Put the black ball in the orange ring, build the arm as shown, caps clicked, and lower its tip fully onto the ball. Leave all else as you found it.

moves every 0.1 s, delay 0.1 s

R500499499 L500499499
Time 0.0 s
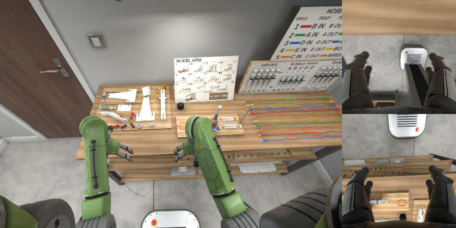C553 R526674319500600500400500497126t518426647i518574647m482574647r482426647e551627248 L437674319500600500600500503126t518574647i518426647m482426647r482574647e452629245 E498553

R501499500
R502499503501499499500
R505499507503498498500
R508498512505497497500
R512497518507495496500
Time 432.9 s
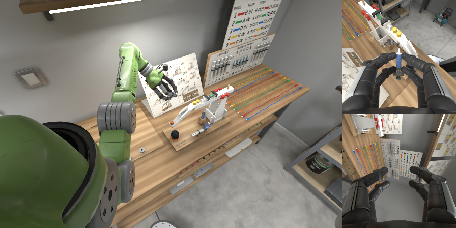C549 R636567348473534590478407529046t518469646i518531646m482531646r482469646e603593255 L503623390567572485479500402009t518512647i518487647m482487646r482512646e463587323 E529549

B507479518
B510472523
B513466528
B515460534
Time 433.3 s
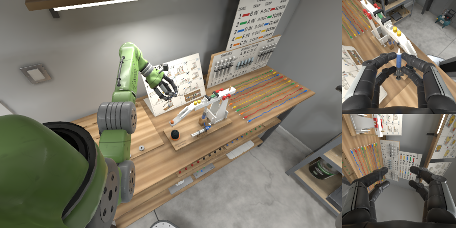C549 R637567348474534590478407529046t518469646i518531646m482531646r482469646e605593255 L504623390568572485479500402009t518512647i518487647m482487646r482512646e464587323 E529549

B517455538
B518450542
B520446546
B522443550
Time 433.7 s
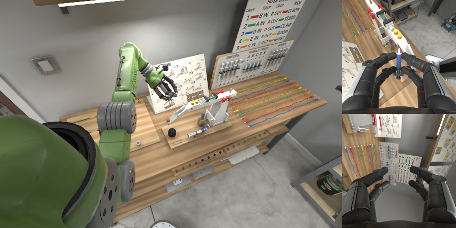C549 R636567348474534590478407529046t518469646i518531646m482531646r482469646e604593255 L503623390567572485479500402009t518512647i518487647m482487646r482512646e463587323 E529549

B524440552
B524438553
B525436554
B525436555
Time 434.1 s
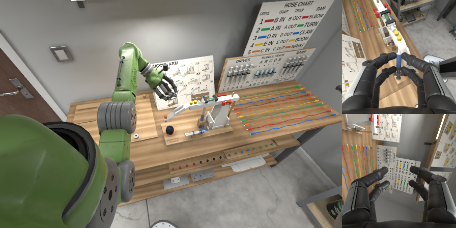C549 R636567348474534590478407528046t518469646i518531646m482531646r482469646e604593255 L503623391567572485479500402009t518512647i518487647m482487646r482512646e463587323 E529549

B525436555
B524437554
B524439552
B523442550
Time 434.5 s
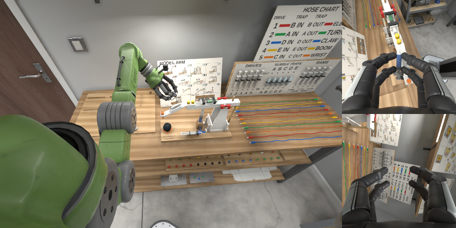C549 R636568348473534590478407528046t518469646i518531646m482531646r482469646e603593255 L503623391567572485479500402009t518512647i518487647m482487646r482512646e462587323 E529549

B521445547
B519449543
B517454539
B515459536
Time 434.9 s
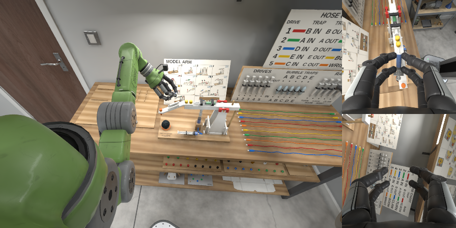C549 R636568348473534590478407529046t518469646i518531646m482531646r482469646e602593255 L502623390567572485479500402009t518512647i518487647m482487646r482512646e462587323 E529549

B513464531
B511470525
B508477519
B505485513
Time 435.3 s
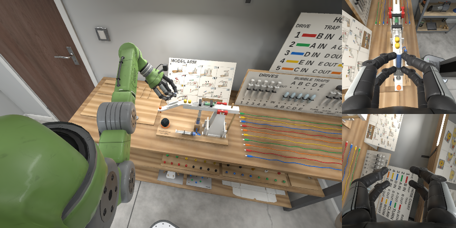C549 R636568348473534590478407528046t518469646i518531646m482531646r482469646e602593255 L502623390567572485479500402009t518512647i518487647m482487646r482512646e462587323 E529549

B503492507
L496499499500500500500
hold
hold
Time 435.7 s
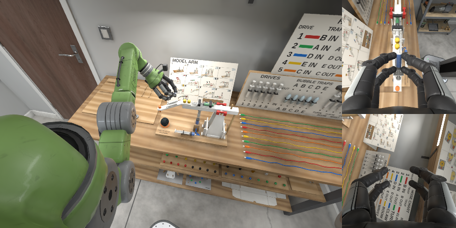C549 R635568348473534590478407528046t518469646i518531646m482531646r482469646e602593255 L502623390567573485479500402009t518512647i518487647m482487646r482512646e462587323 E529549

hold
hold
hold
Li500509496m500507498
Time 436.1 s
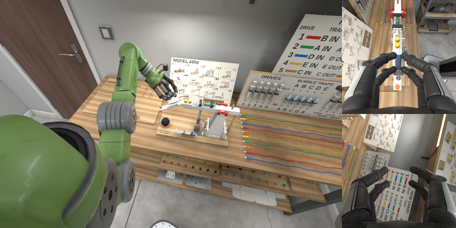C549 R636567348473534590478407529046t518469646i518531646m482531646r482469646e603593255 L503623390567573485479500402009t518512647i518487647m482487646r482512646e463587323 E529549

hold
hold
L494509501500499500500
L490518503500497500500
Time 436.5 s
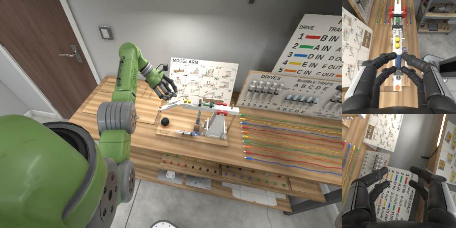C549 R636568348473534590478407528046t518469646i518531646m482531646r482469646e603593255 L503623390567573485479500402009t518512647i518488646m482487646r482512646e463587323 E529549

L491517502
L495509501
L497504500
Le499516502
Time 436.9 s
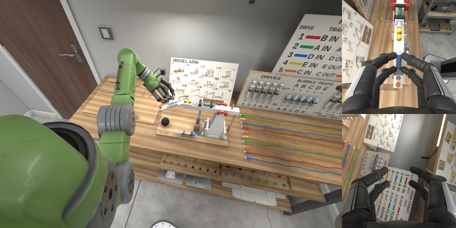C549 R636568348473534590478407529046t518469646i518531646m482531646r482469646e603593255 L500629392568572486481499402009t518512647i518488646m482487646r482512646e461590323 E529549

hold
L500500498500499500500
hold
hold
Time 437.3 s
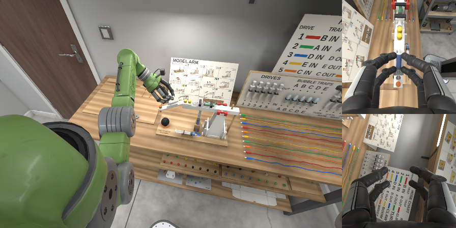C549 R636568348473534590478407528046t518469646i518531646m482531646r482469646e603593255 L499630392568573487482499402009t518512647i518488646m482487646r482512646e461593323 E529549

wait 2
L500500498
L501502498
L503503498
L503504498500501501500
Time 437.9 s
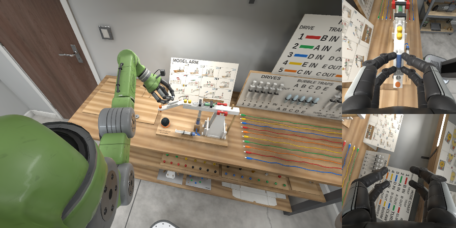C549 R636568348473534590478407529046t518469646i518531646m482531646r482469646e603593255 L500630392568573487482499402009t518512647i518488646m482487646r482512646e461593323 E529549

L503504498
L503504498
L502504498
L502504498
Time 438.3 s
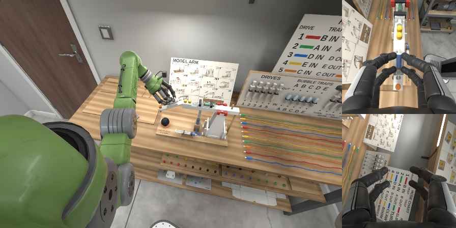C549 R636568348473534590478407529046t518469646i518531646m482531646r482469646e603593255 L501632391567573487481499402009t518512647i518488646m482487646r482512646e462594323 E529549

L502503498
L500502498
L497502499
L498501499
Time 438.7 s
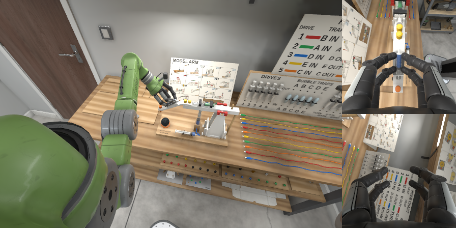C549 R636568348473534590478407528046t518469646i518531646m482531646r482469646e603593255 L502634391567573487481499402009t518512647i518488646m482487646r482512646e462595322 E529549

L501500498
hold
hold
hold
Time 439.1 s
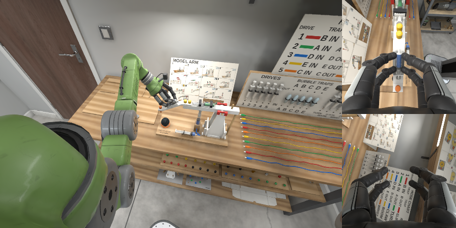C549 R636568348473534590478407529046t518469646i518531646m482531646r482469646e603593255 L502635391567573487481499402009t518512647i518488646m482487646r482512646e463596322 E529549

Lt500496498i500505498m500505498r500496498
Lt500499500i500501500m500501500r500499500
Lt500501500i500499500m500499500r500501500
Lt500502500i500499500m500498500r500501500
Lt500502500i500498500m500497500r500502500
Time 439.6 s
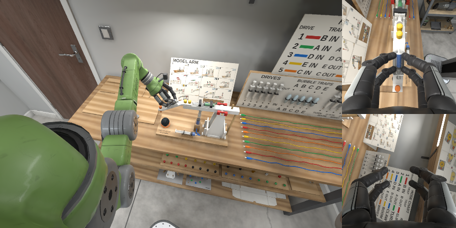C549 R636568348473534590478407528046t518469646i518531646m482531646r482469646e603593255 L502634391567573487481499402011t518513647i518486647m482487647r482513647e462596322 E529549

Lt500503500i500497500m500497500r500503500
Lt500503500i500497500m500495500r500504500
Lm500495500
Lr500501500
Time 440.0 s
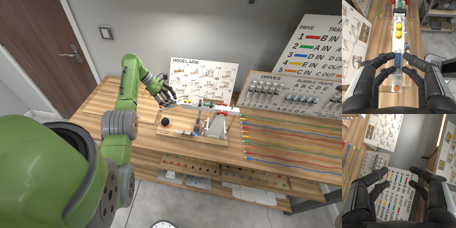C549 R636568348473534590478407528046t518469646i518531646m482531646r482469646e603593255 L502634391567573487481499402017t518516647i518484647m482484646r482516647e462596322 E529549

Lt500501500
hold
hold
L499499499
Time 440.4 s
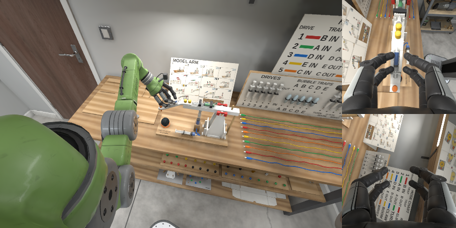C549 R636568348473534590478407528046t518469646i518531646m482531646r482469646e603593255 L502635391567573487481499402019t518518647i518483647m482481646r482517646e462596322 E529549

L498498499m500499501
L498498499
L499498499m500501501
Lm500502500r500501500
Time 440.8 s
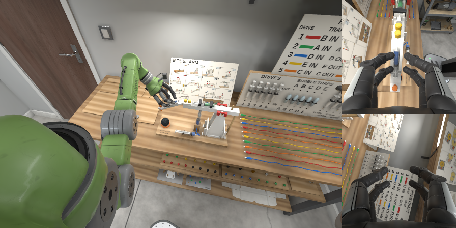C549 R636568348473534590478407528046t518469646i518531646m482531646r482469646e603593255 L501634391567573487481499402019t518518647i518483647m482480647r482517646e462595322 E529549

hold
Li500499500
L494495500500499501500t500504500i500496500m500497500r500504500
Re501498501 L481485502499498501500t500509500i500490500m500492500r500509500e493496507
L468484505496495504500t500510500i500489500m500490500r500511500
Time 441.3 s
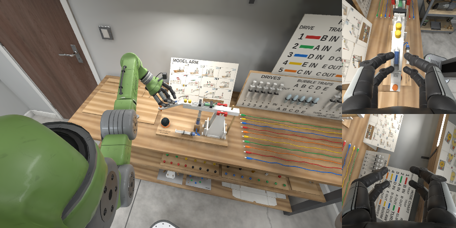C549 R636568348473534590478407528046t518469646i518531646m482531646r482469646e603593255 L500633392566574487482499402021t518519647i518482647m482481647r482518647e462595323 E529549

L459503507491487510500i500492500r500508500
L456521508487480515500
L455529508486477517500
L455529508488476518500
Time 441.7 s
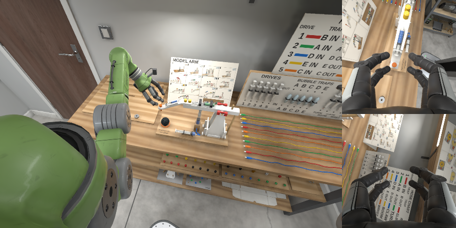C549 R636567348473534590478407528046t518469646i518531646m482531646r482469646e603593255 L484634395559580488501485401041t518528647i518472647m482472647r482528647e457591325 E529549

L456529508489475518500
L456529508491474517500
L456530509492473517500
L455530509494472517500
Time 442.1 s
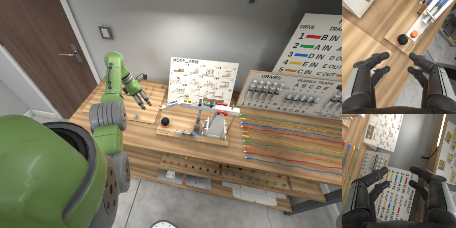C549 R636567348473534590478407529046t518469646i518531646m482531646r482469646e603593255 L464647399541591491541473413042t518528647i518471647m482471647r482529647e453593328 E529549

L455530509496472517500
L455530508497472517500
L456530508498472517500
L458528509500472516500
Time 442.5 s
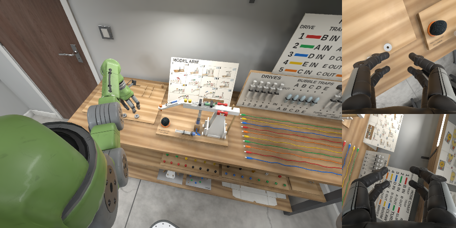C549 R636567348473534590478407529046t518469646i518531646m482531646r482469646e603593255 L444661403521598495578480441042t518529647i518471647m482471647r482529647e449596330 E529549

L462526508501475514500
L470520506502481511500
L483511503502489507500
L493504500502495504500
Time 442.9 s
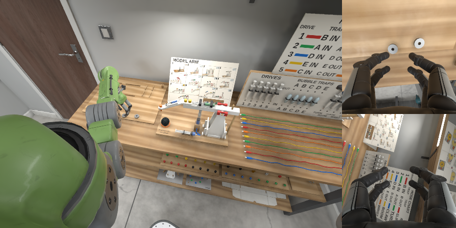C549 R636567348473534590478407529046t518469646i518531646m482531646r482469646e603593255 L428672406503600498596496473042t518529647i518471647m482471647r482529647e446598333 E529549

hold
hold
L501499499
Le500508502
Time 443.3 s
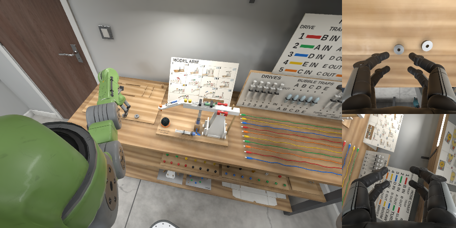C549 R636567348473534590478407529046t518469646i518531646m482531646r482469646e603593255 L426673407500600500597500477042t518529647i518471647m482471647r482529647e446599333 E529549

hold
hold
hold
hold
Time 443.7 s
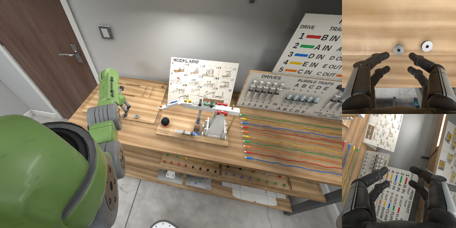C549 R636567348473534590478407529046t518469646i518531646m482531646r482469646e603593255 L426674407500600500597500477042t518529647i518471647m482471647r482529647e446601333 E529549

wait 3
L500510498
L500522497
L499526497
L499522498
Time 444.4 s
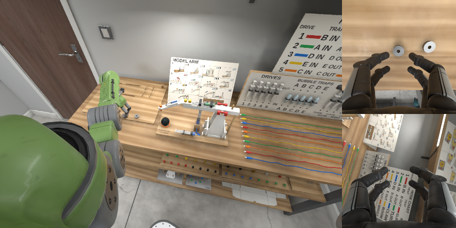C549 R636567348473534590478407529046t518469646i518531646m482531646r482469646e603593255 L426678407500600500597500477042t518529647i518471647m482471647r482529647e446602333 E529549

L500513498
hold
hold
hold
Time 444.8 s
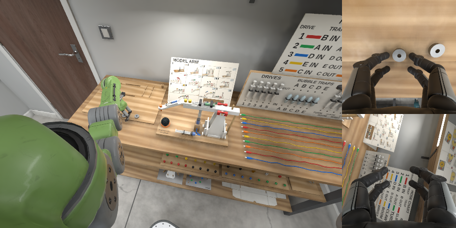C549 R636567348473534590478407529046t518469646i518531646m482531646r482469646e603593255 L425685407500600500597500477041t518528647i518471646m482471647r482529647e445603334 E529549

Lt500497500i500503500m500504500r500497500
Lt500494500i500508500m500506500r500492500
Li500511500r500489500
Lt500494500i500505500m500506500r500495500
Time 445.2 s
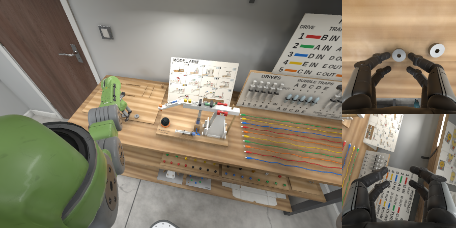C549 R636567348473534590478407528046t518469646i518531646m482531646r482469646e603593255 L425685407500600500597500477034t518525647i518475647m482475647r482525647e445603334 E529549

Lt500494500i500505500m500506500r500495500
Lt500496499i500504499m500505499r500496499
Lt500493498i500510497m500509497r500491497
Lt500492497i500513496m500510496r500489496
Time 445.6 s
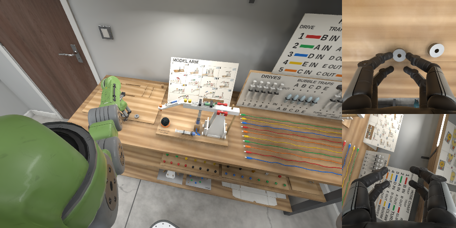C549 R636567348473534590478407528046t518469646i518531646m482531646r482469646e603593255 L425685407500600500597500477026t518521647i518479647m482481647r482518646e445603334 E529549

Li500512496
Lt500490497i500513496m500506498r500494498
Li500512496
hold
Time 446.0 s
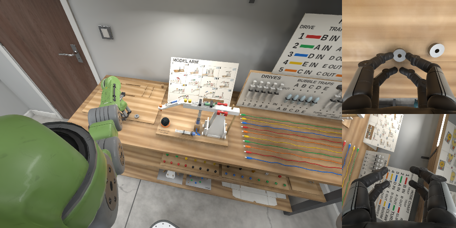C549 R636567348473534590478407528046t518469646i518531646m482531646r482469646e603593255 L425685407500600500597500477024t518521647i518481646m482491643r482508643e445603334 E529549

hold
L500483498e502501496
L504466498500502499500e503500496
L518457498501508496500t500492498i500511497m500499501r500502501
L533455496501514493500t500493498i500510497m500498501
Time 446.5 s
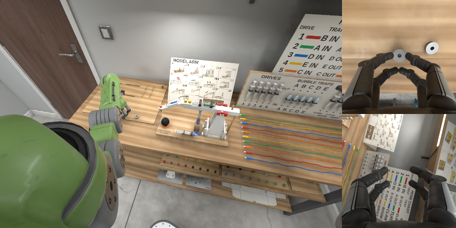C549 R636568348473534590478407529046t518469646i518531646m482531646r482469646e603593254 L426679406501600500597499476024t518520647i518481646m482492643r482507642e446605332 E529549

L543456494502518492500i500509497m500497501r500503501
L548457493502519491500t500494498i500508498m500497501r500503501
L551460491501519491500t500495498i500507498m500496501r500504501
L551461490501518491500r500503501
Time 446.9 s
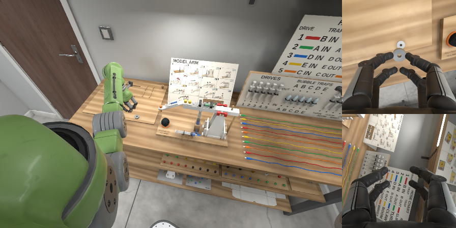C549 R636568348473534590478407529046t518469646i518531646m482531646r482469646e603593255 L443661405512599502588491453024t518520647i518480647m482489644r482510643e452603328 E529549

L551462489502517491500
L551463488502516491500t500492497i500511496m500503499r500497499
L553464488501515492500t500491497i500513495m500505498r500495498
L554465487501514493500m500505498r500495498
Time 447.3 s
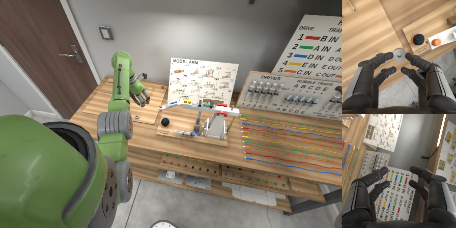C549 R636568348473534590478407529046t518469646i518531646m482531646r482469646e603593255 L466645401524597502572484432024t518520647i518480647m482487644r482512644e458598324 E529549

L555467487502514493500
L555468487503514493500i500513496
L556469487503513494500e520489500
L556471486503513494500
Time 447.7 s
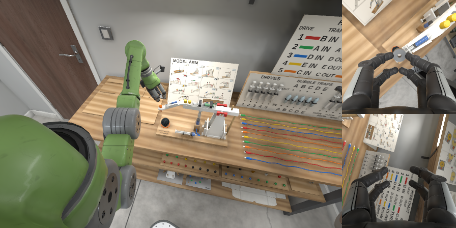C549 R636568348473534590478407529046t518469646i518531646m482531646r482469646e603594255 L489632396532595499555481418023t518520647i518481646m482492643r482507642e466591321 E529549

L557472487503513494500
L557474487503513494500
L558477487504514494500
L559480486504514494500
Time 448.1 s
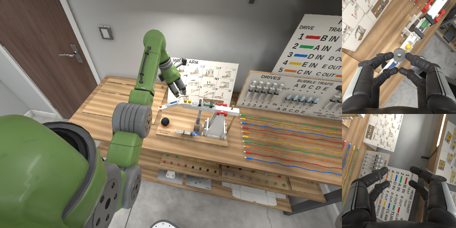C549 R636568348473534590478407529046t518469646i518531646m482531646r482469646e603593255 L514620391539592497536481409024t518520647i518481646m482492643r482507642e475586321 E529549

Re501498501 L559484486505515494500e525499505
L560490486506516494500
L559499486507518494500
L557507486508520493500
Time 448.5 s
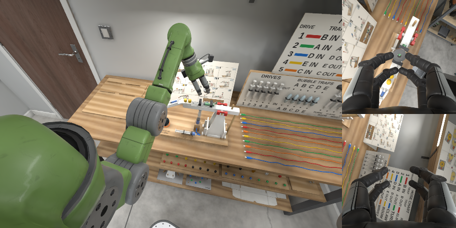C549 R636567348473534590478407529046t518469646i518531646m482531646r482469646e602592255 L541612386545589494513486402024t518520647i518481646m482492643r482507642e486584322 E529549

L548517486508520493500
L536522487508518494500
L520516491506511496500
L507507495503505498500
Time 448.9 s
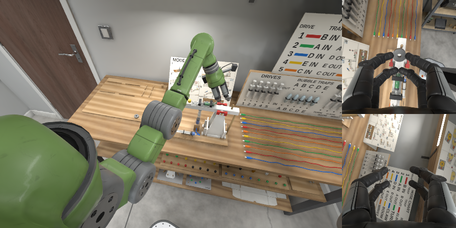C549 R636567348473534590478407529046t518469646i518531646m482531646r482469646e602592255 L562618380550586489483497401024t518520647i518481646m482492643r482507642e495589322 E529549

L500501498
L498501499
L498500499500500499500
hold
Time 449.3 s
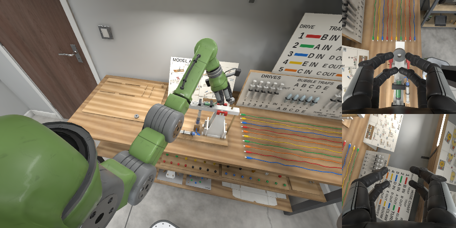C549 R636567348473534590478407528046t518469646i518531646m482531646r482469646e602592255 L565621379551586489479500402024t518520647i518481646m482492643r482507642e496591321 E529549

hold
hold
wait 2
L497500500
hold
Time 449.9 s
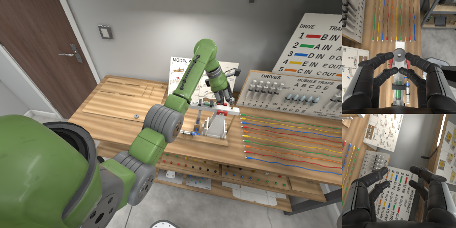C549 R636567348473534590478407528046t518469646i518531646m482531646r482469646e602592255 L565621379551585489479500402024t518520647i518481646m482492643r482507642e496591321 E529549

hold
L498499499
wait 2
L499501499500500499500
L500503498499501497500
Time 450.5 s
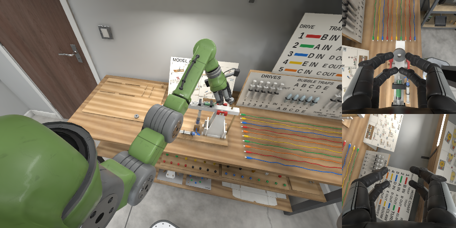C549 R636567348473534590478407528046t518469646i518531646m482531646r482469646e602592255 L564621379551585489479500402024t518520647i518481646m482492643r482507642e496591321 E529549

L501504498499501496500
L501504498499500495500
L501504498499500495500
L501504498499500495500
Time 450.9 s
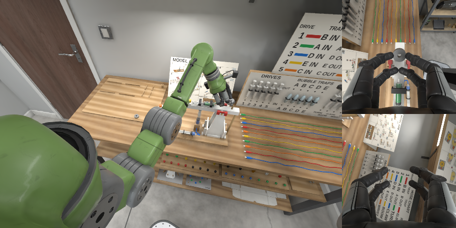C549 R636567348473534590478407528046t518469646i518531646m482531646r482469646e602592255 L566623378556582488478500402024t518520647i518481646m482492643r482507642e495593321 E529549

L501504498499500495500
L501504498499500496500
L500505498499500497500
L500505498
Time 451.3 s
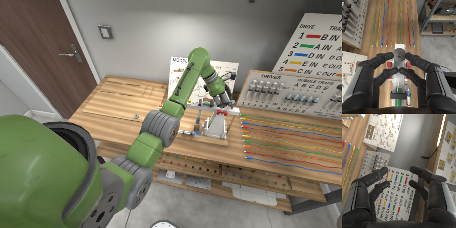C549 R636567348473534590478407528046t518469646i518531646m482531646r482469646e602592255 L567625378561578486478500402024t518520647i518481646m482492643r482507642e494596320 E529549

L500503498
L501500498
L502499498500500502500
L503498498501500504500
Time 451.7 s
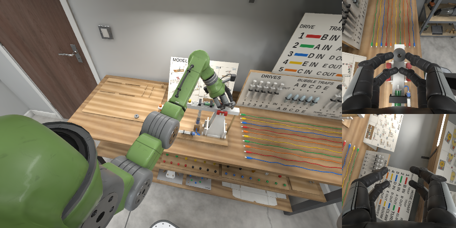C549 R636567348473534590478407528046t518469646i518531646m482531646r482469646e602592255 L568627378561578486478500402024t518520647i518481646m482492643r482507642e493598320 E529549

L503497498502500507500
L501497499503500512500
L501495499504500515500
L501496498504500516500
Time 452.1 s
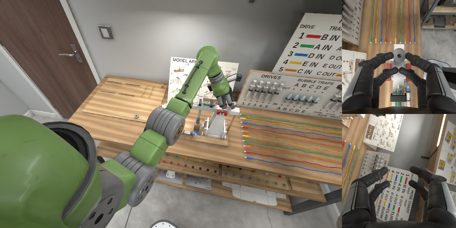C549 R636567348473534590478407528046t518469646i518531646m482531646r482469646e602592255 L569626378550586489478500402024t518520647i518481646m482492643r482507642e497594321 E529549

L501496498504500516500
L501495498504500516500
L500496498504500515500
L499496499504500514500
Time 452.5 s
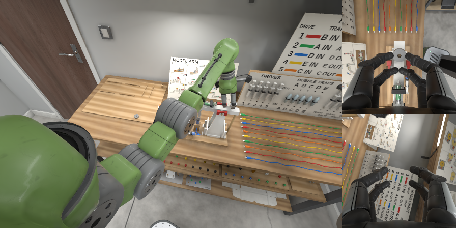C549 R636567348473534590478407528046t518469646i518531646m482531646r482469646e602592255 L569625377528596493478500402024t518520647i518481646m482492643r482507642e505585321 E529549

L499497499503500512500
L499497499503500511500
L499499498503500509500
L499500498502500507500
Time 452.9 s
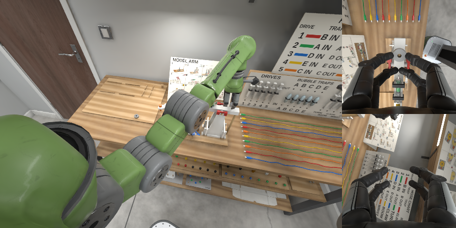C549 R636567348473534590478407528046t518469646i518531646m482531646r482469646e602592255 L569624378510599498478500403024t518520647i518481646m482492643r482507642e512578321 E529549

L499503498501500504500
L498504499
L498505499
L498505499
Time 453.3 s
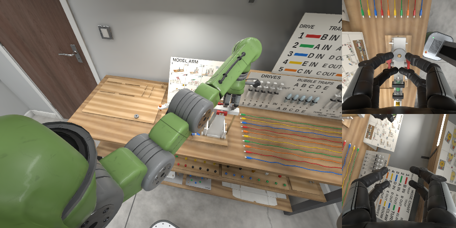C549 R636567348473534590478407528046t518469646i518531646m482531646r482469646e602592255 L569626377505600499478500403024t518520647i518481646m482492643r482507642e514576321 E529549

L498505499
L498505499
L498505499
L498503499
